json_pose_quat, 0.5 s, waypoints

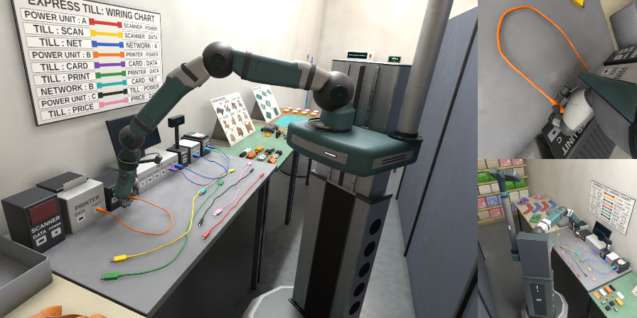R 575 -357 831, -28 -51 -81, 68 49 -55, 0, tips 17 36 106, 19 56 109, 6 46 61. Base. Camera 757 590 1343, -51 -78 -36, -85 53 5
{"arm": {"position": [0.575, -0.357, 0.831], "rotation": [0.021, -0.402, -0.862, 0.307], "gripper": 0.000, "thumb": [0.017, 0.036, 0.106], "index": [0.019, 0.056, 0.109], "middle": [0.006, 0.046, 0.061]}, "base": [0.000, 0.000, 0.000]}

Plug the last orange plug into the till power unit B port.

{"arm": {"position": [0.578, -0.365, 0.831], "thumb": [0.020, 0.050, 0.098], "index": [0.022, 0.041, 0.098], "middle": [0.006, 0.046, 0.062]}}
